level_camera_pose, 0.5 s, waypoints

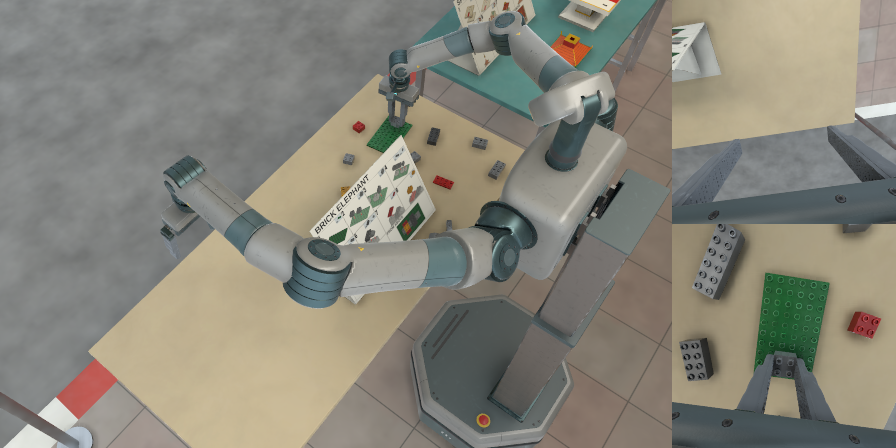R 144 1621 1474, 0 100 0, -85 0 53, 31. L -376 1203 762, -16 98 13, -63 0 -78, 128. Base. Camera 1658, -4 84 54, 100 4 0
R536905619500600500415500553031 L406801440484598513437500422128 B500500500

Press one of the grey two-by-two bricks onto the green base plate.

R536907619500600500416500554021 L406801441
